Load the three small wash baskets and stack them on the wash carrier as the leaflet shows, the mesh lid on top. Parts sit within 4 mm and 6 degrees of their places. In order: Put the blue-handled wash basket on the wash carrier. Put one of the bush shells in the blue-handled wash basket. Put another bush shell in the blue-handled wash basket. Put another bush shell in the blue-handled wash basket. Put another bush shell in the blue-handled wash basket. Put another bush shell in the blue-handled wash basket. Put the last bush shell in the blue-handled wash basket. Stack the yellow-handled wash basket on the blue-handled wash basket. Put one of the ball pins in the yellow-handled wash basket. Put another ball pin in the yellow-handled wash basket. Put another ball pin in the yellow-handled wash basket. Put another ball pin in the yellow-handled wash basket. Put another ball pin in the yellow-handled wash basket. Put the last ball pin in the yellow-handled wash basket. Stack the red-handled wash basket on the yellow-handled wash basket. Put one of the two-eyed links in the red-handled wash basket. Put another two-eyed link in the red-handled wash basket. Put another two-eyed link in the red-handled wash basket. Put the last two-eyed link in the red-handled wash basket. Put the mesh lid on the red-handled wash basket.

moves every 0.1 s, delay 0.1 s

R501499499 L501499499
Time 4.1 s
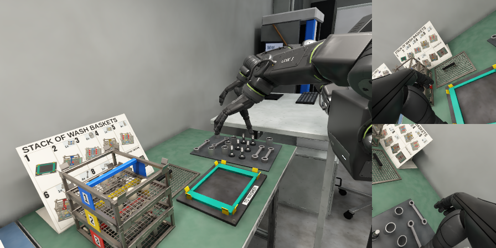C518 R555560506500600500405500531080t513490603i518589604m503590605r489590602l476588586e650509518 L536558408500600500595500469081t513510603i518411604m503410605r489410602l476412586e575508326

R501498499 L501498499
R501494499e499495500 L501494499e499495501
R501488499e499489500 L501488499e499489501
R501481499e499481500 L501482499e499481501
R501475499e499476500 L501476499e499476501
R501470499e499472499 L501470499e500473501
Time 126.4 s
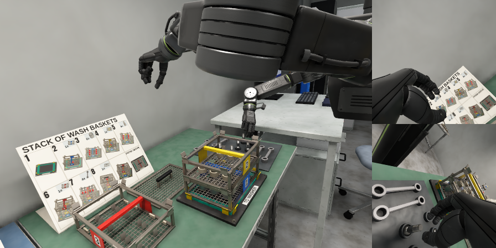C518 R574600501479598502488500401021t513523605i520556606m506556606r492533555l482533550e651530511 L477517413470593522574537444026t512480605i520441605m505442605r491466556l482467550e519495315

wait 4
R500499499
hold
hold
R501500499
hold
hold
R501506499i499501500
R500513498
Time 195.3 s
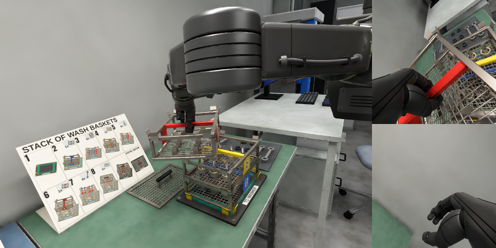C518 R560517525470593522426462556021t512523605i520556606m505556606r492534556l482533550e662510513 L503557416491599493486492401000t513460602i520458604m504463600r492464547l482465543e514500323

L560499524500523499500t504468478
L558503523500521499500
L553506521500518499500
L540509516500514499500
L527510511500509499500
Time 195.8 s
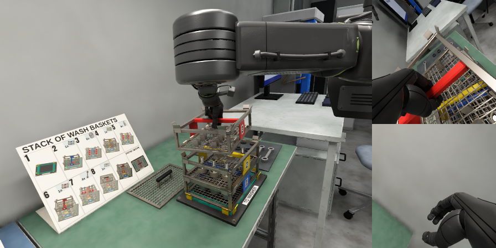C518 R560517525470593522426462556021t512523605i520556606m505556606r492534556l482533550e663509513 L526560426490599495457491410000t513460602i520458604m504463600r492464547l482465543e510499334

L515507505
L507502501501502500500
Lt504469478m499515488
hold
hold
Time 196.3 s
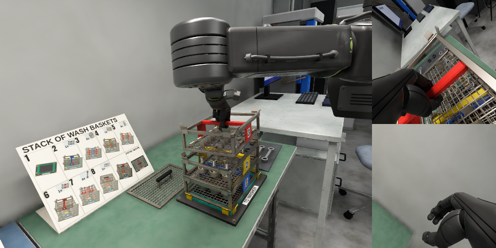C518 R560517525470593522426462556021t512523605i520556606m505556606r492534556l482533550e663509513 L530563428490599496451491413000t513460602i520458604m504463600r492464547l482465543e509500339

hold
L501499499502502501500
L500502497505503502500t503469479
L500507496506504503500
L500511496506504503500
L501516497504503502500
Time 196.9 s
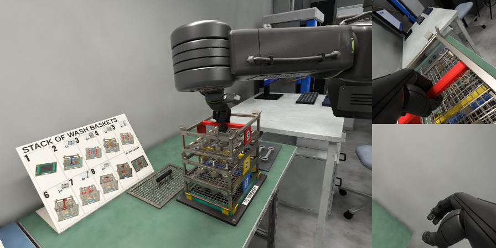C518 R560517526470593522426462556021t512523605i520556606m505556606r492534556l482533550e663509513 L530565428488599501449494414000t513460602i520458604m504463600r492464547l482465543e509501338

L501519498
L501518499
L501514499
L502508499
Lt502470480m498515487
